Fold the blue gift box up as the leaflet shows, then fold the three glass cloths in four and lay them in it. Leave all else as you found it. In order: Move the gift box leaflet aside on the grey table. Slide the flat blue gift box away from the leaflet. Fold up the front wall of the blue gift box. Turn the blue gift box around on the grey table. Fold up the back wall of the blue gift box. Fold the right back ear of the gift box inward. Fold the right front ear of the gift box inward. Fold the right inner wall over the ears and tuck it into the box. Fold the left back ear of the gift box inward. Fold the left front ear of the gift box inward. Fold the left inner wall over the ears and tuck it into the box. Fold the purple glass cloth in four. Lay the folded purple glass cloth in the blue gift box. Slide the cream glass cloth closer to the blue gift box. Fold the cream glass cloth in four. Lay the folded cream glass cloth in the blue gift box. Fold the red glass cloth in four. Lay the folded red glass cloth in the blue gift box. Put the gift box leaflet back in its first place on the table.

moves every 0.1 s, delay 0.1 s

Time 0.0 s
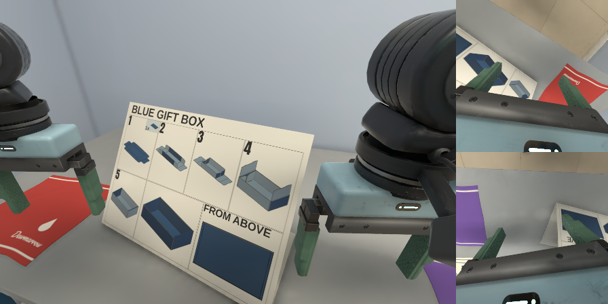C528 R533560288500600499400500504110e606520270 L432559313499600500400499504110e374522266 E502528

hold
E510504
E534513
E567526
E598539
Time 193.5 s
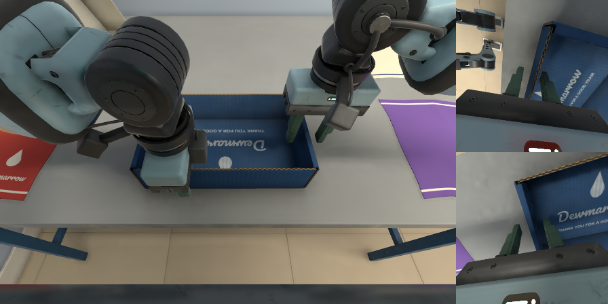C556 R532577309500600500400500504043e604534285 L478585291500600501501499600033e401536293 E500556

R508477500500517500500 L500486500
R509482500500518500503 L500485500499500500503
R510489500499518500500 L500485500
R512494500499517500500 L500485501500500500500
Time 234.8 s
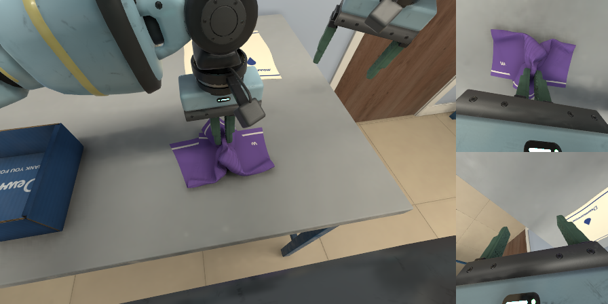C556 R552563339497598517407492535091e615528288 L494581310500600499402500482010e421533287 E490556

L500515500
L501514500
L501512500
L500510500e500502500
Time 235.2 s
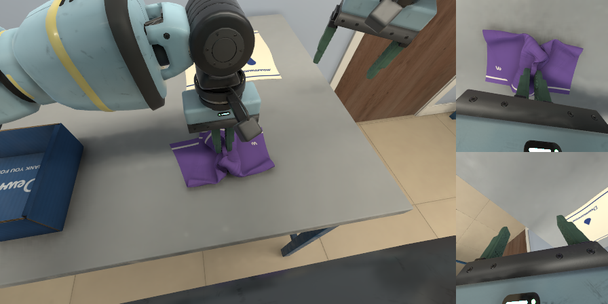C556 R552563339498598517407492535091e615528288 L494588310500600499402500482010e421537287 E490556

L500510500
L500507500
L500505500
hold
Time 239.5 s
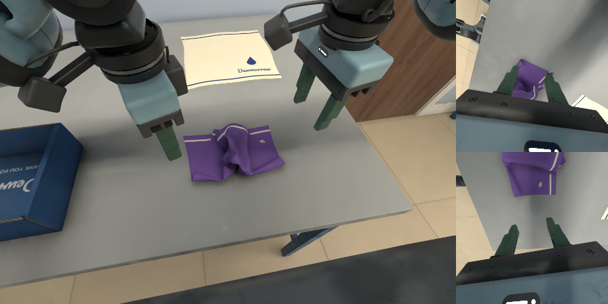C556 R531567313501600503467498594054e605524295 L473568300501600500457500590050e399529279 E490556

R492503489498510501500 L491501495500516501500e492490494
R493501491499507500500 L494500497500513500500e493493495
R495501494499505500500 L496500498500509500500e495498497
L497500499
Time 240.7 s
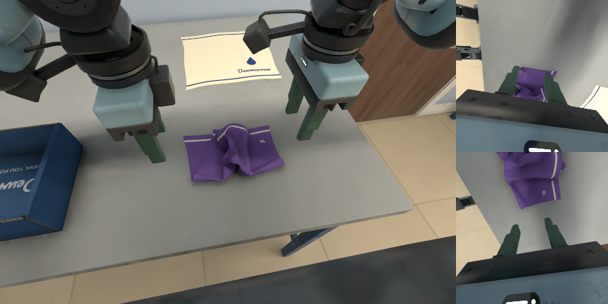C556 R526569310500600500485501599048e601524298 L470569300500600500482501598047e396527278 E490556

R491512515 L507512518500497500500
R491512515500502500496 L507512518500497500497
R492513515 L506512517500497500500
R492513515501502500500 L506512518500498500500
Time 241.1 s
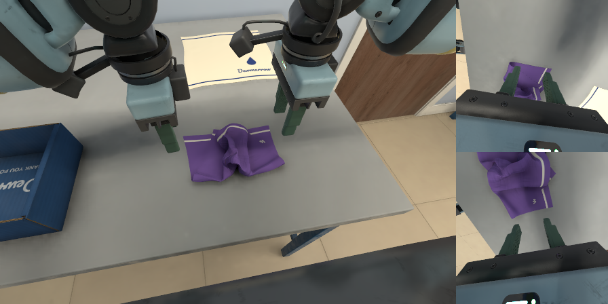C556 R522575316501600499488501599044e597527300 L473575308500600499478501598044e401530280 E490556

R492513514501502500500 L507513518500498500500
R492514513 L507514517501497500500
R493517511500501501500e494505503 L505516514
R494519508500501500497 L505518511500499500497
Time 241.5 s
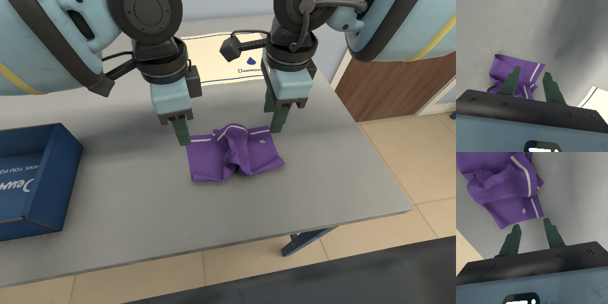C556 R519581322501600500490500599044e593530302 L475581316500600500474500597044e405533283 E490556

R496519506 L504520509
R498519504 L502521506500499500500
R498516502 L501517504
R499511501 L501511502
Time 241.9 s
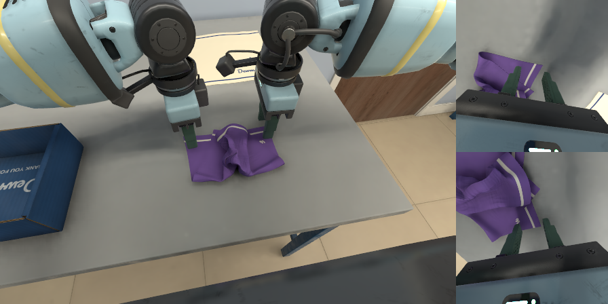C556 R517590324501600500490501600041e591534304 L477590319500600499473501596041e408538284 E490556

L501505501
R500501500 L500502500
R500500500
hold
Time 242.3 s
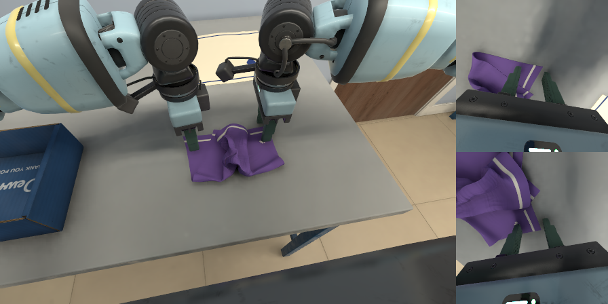C556 R517592325501600500490500600041e591535304 L477592319500600499473501596041e408540284 E490556

hold
R500501500 L500501500
R500503500 L500502500
R500504500 L500503500
R500504500 L500504500
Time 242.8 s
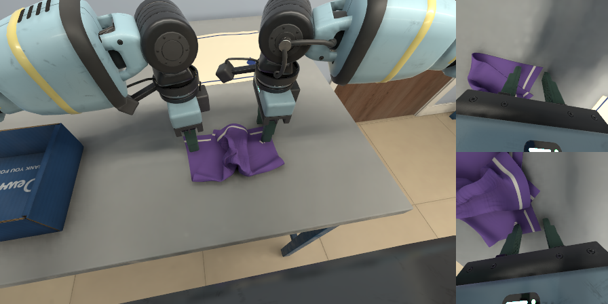C556 R517592325501600500490500600041e591535304 L477593319500600500473500596041e408540284 E490556

R500504499 L500504499
R500504498500501500496 L501504498500500500496
R500504497 L501504497
R501504497500500500494 L501504497500500500490
R501503497 L501504498
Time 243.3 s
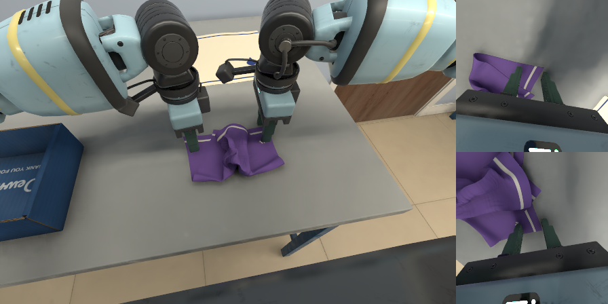C556 R517592324501600500491500600037e591536304 L477593319500600500473501596037e408541284 E490556

R501503498500500500495 L500504498500500500495
R500503497 L501503497
R500504497501500500495 L501503497500500500495
R500503497 L501504497
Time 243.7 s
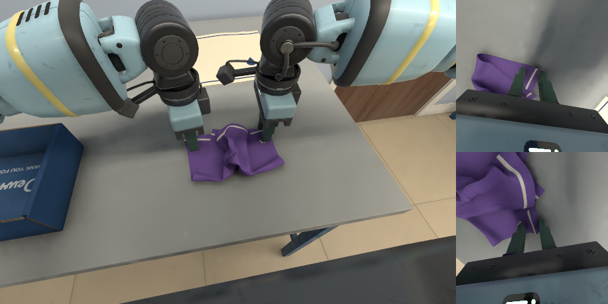C556 R517592323501600499491501600026e591536304 L477593318500600499473501596025e408541284 E490556

R501503497500500500495 L500504497500500500495
R501504497 L501503497
R500504497500500500495 L501503497500500500495
R500503496 L501504497
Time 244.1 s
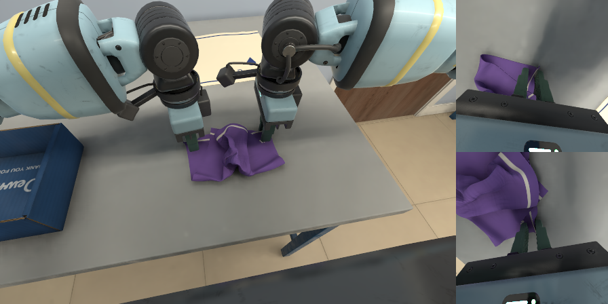C556 R517592322500600500491500600015e592536304 L478593317500600499473501596015e408541284 E490556

R501503497500500500497 L501504497500500500497
R501504497 L501504497
R500504497 L500504497
hold
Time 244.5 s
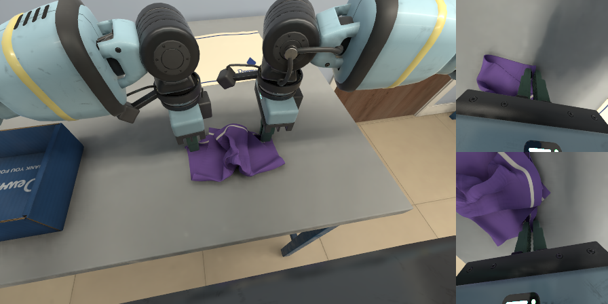C556 R517592321500600500491500600007e592536303 L478593316500600500473500596006e408541284 E490556

R500503498
hold
hold
hold
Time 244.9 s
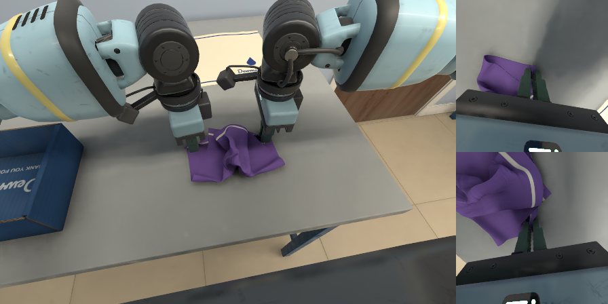C556 R517592320500600500491500600007e592536303 L478593315501600500473500596006e407541284 E490556

R501504500
hold
hold
R500503500
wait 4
R501504499
hold
hold
R500503500
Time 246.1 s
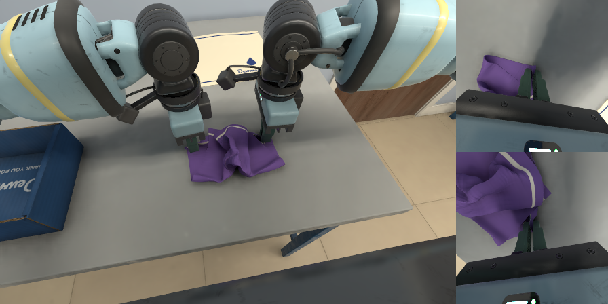C556 R517592320500600500491500600006e592536303 L478593315501600500473500596006e407541284 E490556

hold
hold
R500504500
hold
hold
hold
R500503500
hold
hold
hold
hold
R500504500
hold
hold
R500503500
hold
hold
hold
R500504500
hold
hold
R500503500
hold
hold
hold
hold
R500504500
hold
hold
R500503500
hold
hold
hold
R500504500
hold
hold
R500503500
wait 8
R501497500 L500498499
R502490500 L499491499
R502481500500499501495 L498481499500500500495
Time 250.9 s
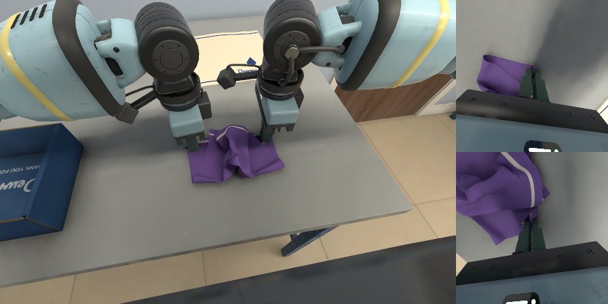C556 R517591320501600500491500600005e592536303 L478592315500600499473501596005e407541283 E490556

R502475500 L498475499
R503473500 L497473499500501500500
R504473501500499500500 L496473498500502501500
R505474500 L496473497500503501500
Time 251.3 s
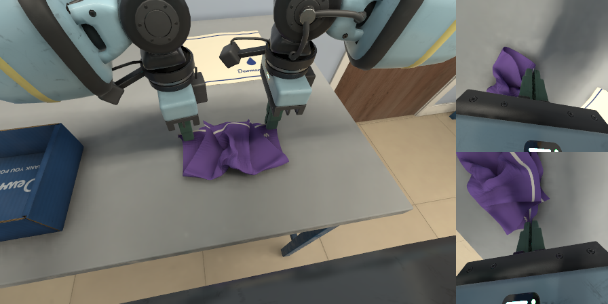C556 R519580320500600500490500599002e594531302 L477581314500600500474501597002e407536283 E490556

R505474499499498500500 L496474496500503500500
R506474498 L495474496500503500500e497483497
R506474498500498500500 L494474496500503500500e496481496
R506474498500498500500e503485496 L494474496500503500500e495480495
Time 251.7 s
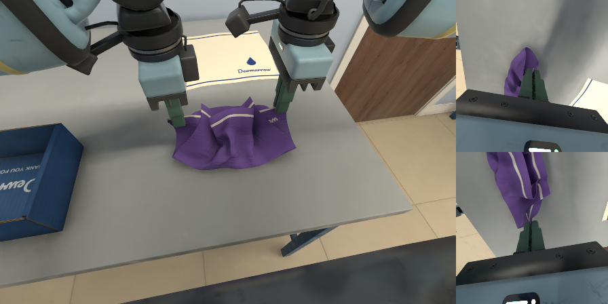C556 R521569319500600499487501599002e595526301 L475569313500600500478500598002e406529282 E490556

R506474499500498500500e502490497 L495474496500503500500e497477494
R506474498500498500500e502487496 L496474496500503500500e498477494
R506476497500498499500 L497475496500502500500
R504474497 L497474495500502500500e499481494
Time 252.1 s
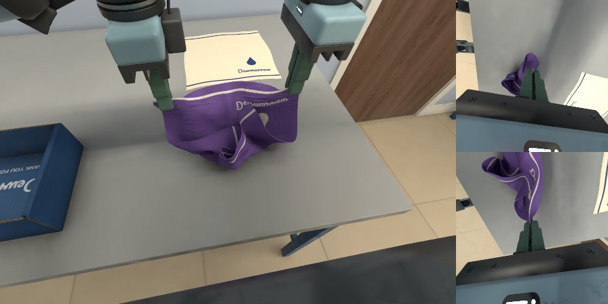C556 R524557319500600500484500599002e596521299 L473558311500600500482500598002e404520280 E490556

R503474497500499500500 L498474495e499477492
R502473496 L499473495e500478492
R502473495 L499474495
R502474495 L499474495
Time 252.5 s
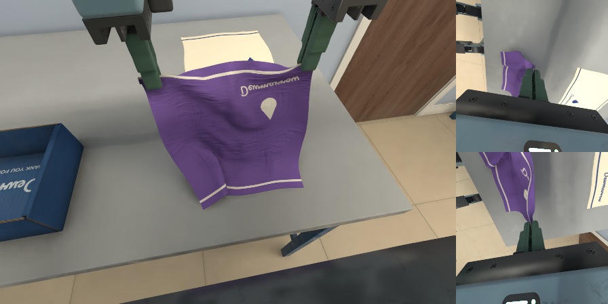C556 R525546317500600500483500599002e596515298 L472546309500600500483500599002e404511277 E490556

R502475495 L500474495
R503474496 L500473494
R502475495 L500475494
R501480496 L500480496500501500500
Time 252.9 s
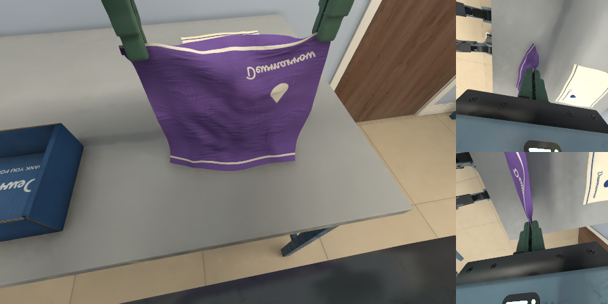C556 R526534315500600500483500599002e595510297 L472534307500600500483500599002e406505275 E490556

R501487498 L500487498
R501493500 L500493499
hold
hold
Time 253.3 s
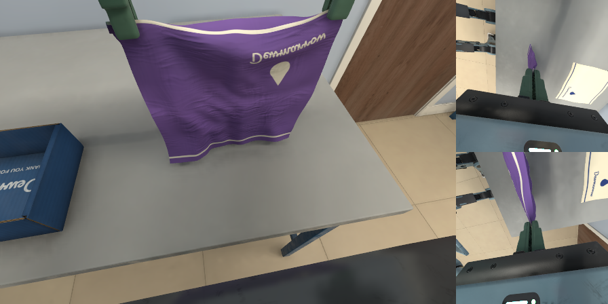C556 R526529314500600500483500599002e594507296 L472529306500600500484500599002e407503274 E490556

hold
hold
hold
hold
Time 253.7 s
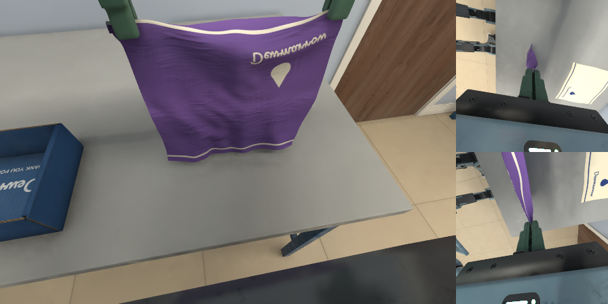C556 R526529314500600500483500599002e594507296 L472529306500600500484500599002e407502274 E490556

hold
hold
Le501505503
Le503511507
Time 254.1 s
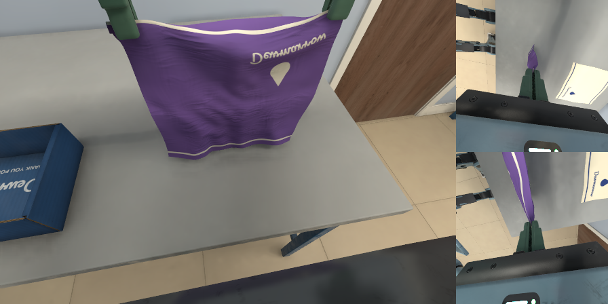C556 R526529314500600500483500599002e594507296 L472529306500600500484500599002e407503274 E490556

R500500499 Le502513507
R501501496 L500502496
R501502491 L501503491
R502504486e506498496 L502503486
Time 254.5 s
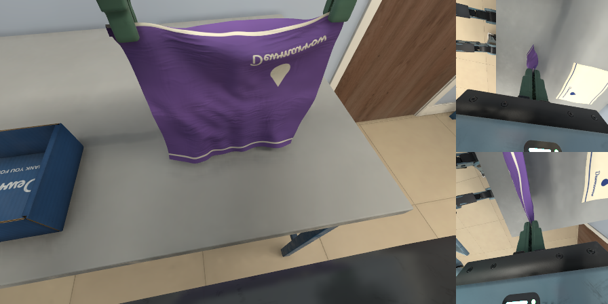C556 R527529313500600500483500599002e594507296 L472530304500600500484500599002e407507277 E490556

R503505483 L503504483
R503507482 L503506482e497507502
R503508483 L502505489e499508503
R502505490 L500502497
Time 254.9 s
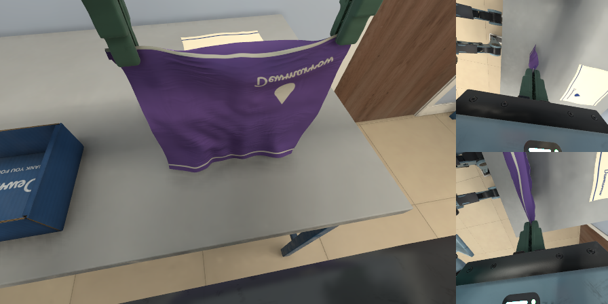C556 R528532306500600500483500599002e597507294 L473532297500600500484500599002e406508277 E490556

hold
R500500499
hold
hold
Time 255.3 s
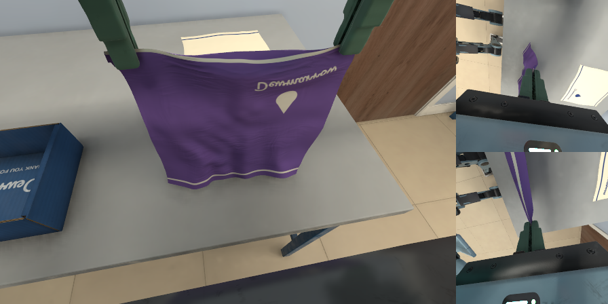C556 R528533304500600500483500599002e599507293 L473532297500600500484500599002e406509277 E490556

hold
hold
hold
hold
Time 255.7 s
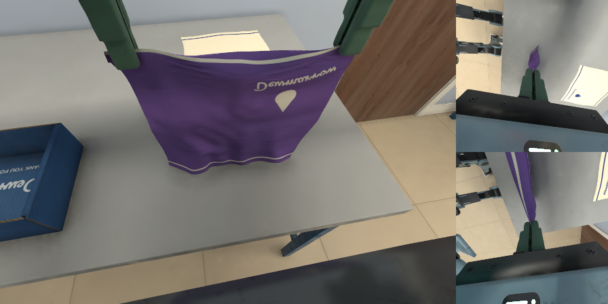C556 R528533304500600500483500599002e599507293 L473532297500600500484500599002e406509277 E490556

hold
hold
hold
hold
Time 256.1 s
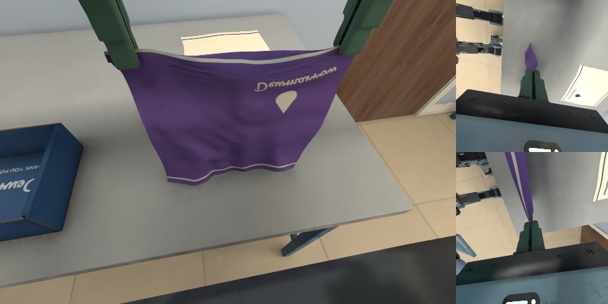C556 R528533304500600500483500599002e599507293 L473532297500600500484500599002e406509277 E490556

hold
hold
hold
hold
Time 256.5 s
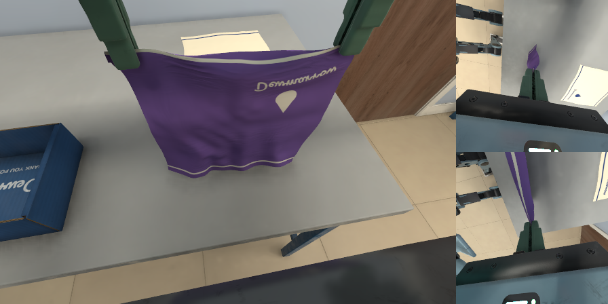C556 R528533304500600500483500599002e599507293 L473532297500600500484500599002e406509277 E490556

hold
hold
hold
hold
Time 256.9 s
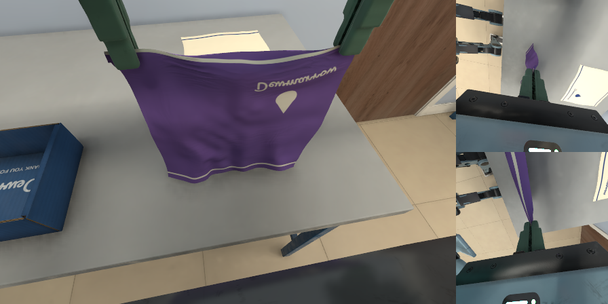C556 R528533304500600500483500599002e599507293 L473532297500600500484500599002e406509277 E490556

hold
hold
hold
hold
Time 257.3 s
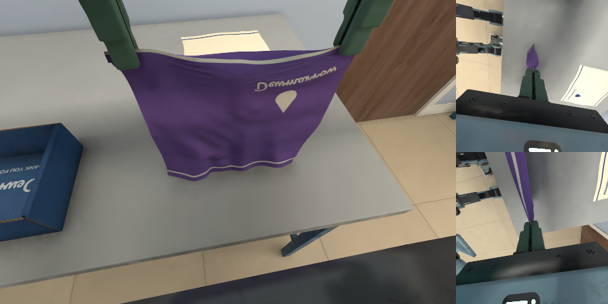C556 R528533304500600500483500599002e599507293 L473532297500600500484500599002e406509277 E490556

hold
hold
hold
hold
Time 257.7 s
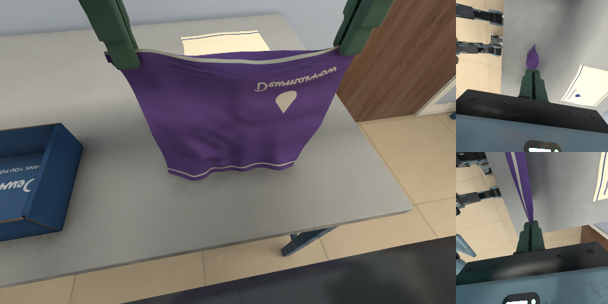C556 R528533304500600500483500599002e599507293 L473532297500600500484500599002e406509277 E490556

hold
hold
hold
hold
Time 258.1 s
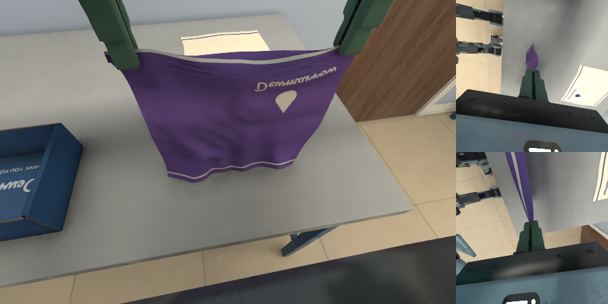C556 R528533304500600500483500599002e599507293 L473532297500600500484500599002e406509277 E490556

hold
hold
hold
hold
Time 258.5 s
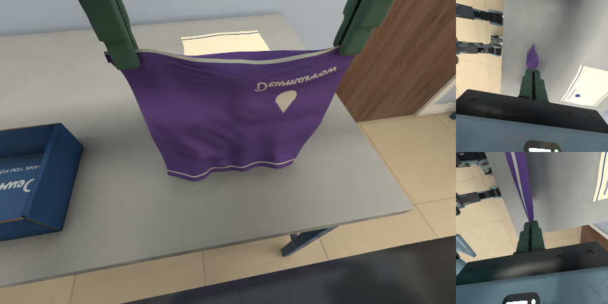C556 R528533304500600500483500599002e599507293 L473532297500600500484500599002e406509277 E490556

hold
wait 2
R499502505 L500504502
R498504509 L499507506e497498498
R497507513 L498510510500499500500e496494496
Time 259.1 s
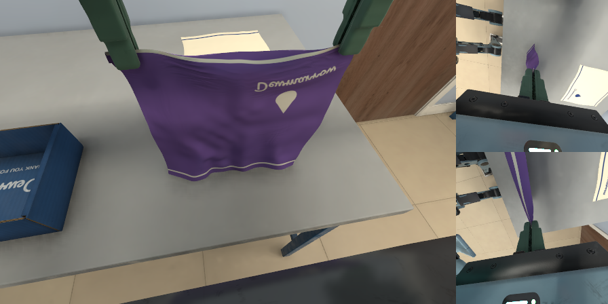C556 R528533305500600500483500599002e598508294 L473532298500600500484500599002e406509277 E490556

R497509515 L498511512e495494495
R497511516 L498513514e497495496
R497512516 L497512515e499499499
R497512515 L497512515
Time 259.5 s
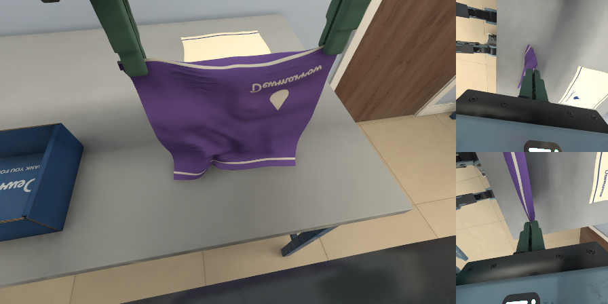C556 R527537311500600499483501599002e597510296 L472538303500600500483500599002e404507275 E490556

R497513514 L498513514
R498514513 L498514513
R498515513 L498514512
R498514513 L498514512
